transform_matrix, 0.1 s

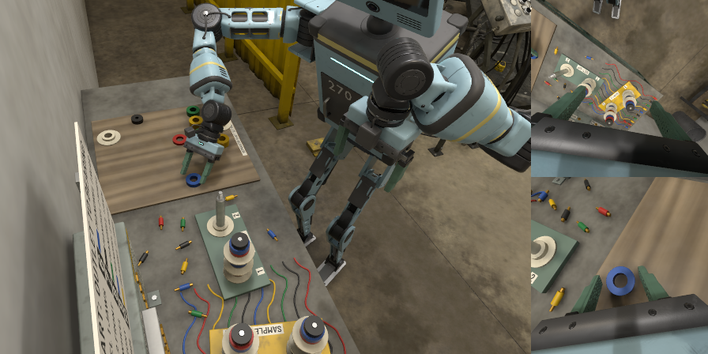R 565 -219 859, 61 19 -76, 29 -96 -1, 62. L 507 268 1259, 0 0 -100, 0 100 0, 110. Base. Camera 1015 463 1755, -51 -44 -74, -72 69 9
right matrix: 0.732 0.294 0.614 0.565 0.220 -0.956 0.194 -0.219 0.644 -0.007 -0.765 0.859; gripper: 0.062
left matrix: -1.000 0.001 0.002 0.507 0.001 1.000 -0.001 0.268 -0.002 -0.001 -1.000 1.259; gripper: 0.110
base: 0.000 0.000 0.000

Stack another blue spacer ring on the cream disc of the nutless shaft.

right matrix: 0.732 0.293 0.615 0.565 0.220 -0.956 0.194 -0.219 0.645 -0.007 -0.764 0.849
left matrix: -1.000 0.001 0.002 0.506 0.001 1.000 -0.002 0.268 -0.002 -0.002 -1.000 1.259
